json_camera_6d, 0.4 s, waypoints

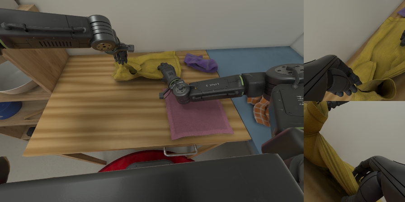R 48 -143 620, -23 -14 96, -24 -95 -20, 44, tips 13 11 105, 18 68 105, 4 67 106, -10 68 102, -23 69 92. L -123 -173 528, 1 54 84, -6 84 -53, 0, tips 11 -54 97, 18 -36 103, 3 -35 102, -11 -38 103, -23 -40 92. Base. Head -6 57. Camera 1264, 0 -54 -84
{"right": {"position": [0.048, -0.143, 0.620], "rotation": [-0.942, 0.280, -0.184, -0.243, -0.949, -0.199], "gripper": 0.044, "thumb": [0.013, 0.011, 0.105], "index": [0.018, 0.068, 0.105], "middle": [0.004, 0.067, 0.106], "ring": [-0.010, 0.068, 0.102], "little": [-0.023, 0.069, 0.092]}, "left": {"position": [-0.123, -0.173, 0.528], "rotation": [0.998, 0.048, -0.037, -0.061, 0.843, -0.534], "gripper": 0.000, "thumb": [0.011, -0.054, 0.097], "index": [0.018, -0.036, 0.103], "middle": [0.003, -0.035, 0.102], "ring": [-0.011, -0.038, 0.103], "little": [-0.023, -0.040, 0.092]}, "base": [0.000, 0.000, 0.000], "head": [-0.100, 1.000]}

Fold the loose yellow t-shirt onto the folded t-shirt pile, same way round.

{"right": {"position": [0.087, -0.153, 0.616], "rotation": [-0.942, 0.280, -0.185, -0.243, -0.949, -0.199], "gripper": 0.044, "thumb": [0.013, 0.011, 0.105], "index": [0.018, 0.068, 0.105], "middle": [0.004, 0.067, 0.106], "ring": [-0.010, 0.068, 0.102], "little": [-0.023, 0.070, 0.092]}, "left": {"position": [-0.123, -0.174, 0.528], "rotation": [0.998, 0.049, -0.037, -0.061, 0.843, -0.534], "gripper": 0.000, "thumb": [0.017, -0.072, 0.084], "index": [0.015, -0.020, 0.093], "middle": [0.005, -0.030, 0.099], "ring": [-0.011, -0.038, 0.103], "little": [-0.023, -0.040, 0.092]}, "base": [0.000, 0.000, 0.000], "head": [-0.100, 0.998]}
